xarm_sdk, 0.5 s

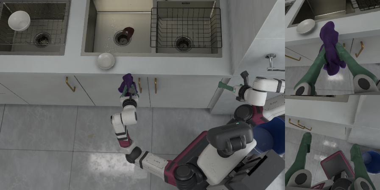R 237 -250 923, 60 -15 -79, -64 -68 -36, 100. L 594 98 857, 68 -55 -48, -61 -79 3, 9. Camera 101 352 2344, 27 -18 -95, -68 -73 -5
right.set_servo_cartesian([237.0, -250.0, 923.4, -155.4, -30.1, -56.2])
right.set_gripper_position(850)
left.set_servo_cartesian([594.0, 97.5, 857.4, 176.3, -60.9, -34.3])
left.set_gripper_position(76)

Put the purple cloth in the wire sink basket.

right.set_servo_cartesian([236.9, -250.1, 923.5, -155.4, -30.0, -56.1])
left.set_servo_cartesian([603.8, -0.7, 929.7, 175.1, -70.6, -36.5])
left.set_gripper_position(46)
